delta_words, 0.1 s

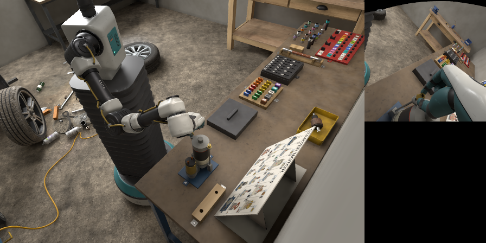R -33 757 639, 5 99 11, 32 -12 94, 1, tips 16 35 124, 16 58 126, 7 45 62, -10 43 56, -22 42 51. Base. Camera 970, -7 73 68, 100 10 0

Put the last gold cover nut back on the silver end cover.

R down 9 close 1t501512496i502486495m500500500r500500500l500500500
